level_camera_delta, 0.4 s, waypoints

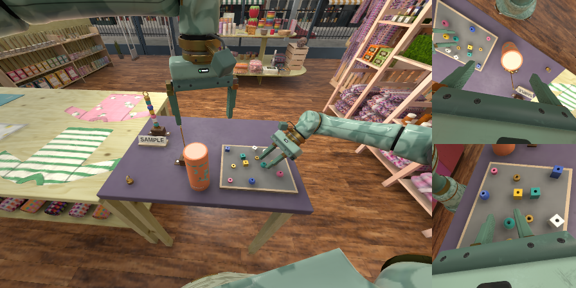R 194 448 362, -67 70 -24, -35 -1 94, 38. L -27 192 291, 0 100 0, -97 0 -23, 110. Base. Camera 1471, 0 70 71, 100 0 0

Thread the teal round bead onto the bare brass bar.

R502504506500500500500 L500500500 B500500500
